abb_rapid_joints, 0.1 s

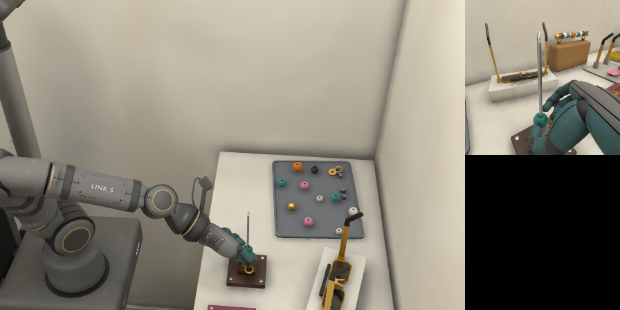R joints -42 -31 -47 136 -75 22 119, 466 -63 889, 57 41 -71, 59 -81 0, 16, tips 13 20 91, 14 59 92, 5 37 61. Torso joints 342. Base. Camera 489 -868 1824, -6 76 -65, 100 7 0
MoveAbsJ [-42.2,-31.5,-46.6,136.4,-74.9,22.0,119.4], vmax, fine, tool0;
g_MoveTo 15.5;
Set_thumb [13.4,19.6,90.7];
Set_index [14.0,58.6,91.8];
Set_middle [5.5,36.8,60.7];
Set_torso [342.3];
Set_base [0.0,0.0,0.0];

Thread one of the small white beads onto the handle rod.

MoveAbsJ [-41.7,-35.3,-46.5,137.1,-73.3,24.2,115.4], vmax, fine, tool0;
g_MoveTo 15.9;
Set_thumb [14.5,19.5,90.7];
Set_index [13.8,58.6,91.8];
Set_middle [5.5,36.9,61.5];
Set_base [0.0,0.1,0.0];
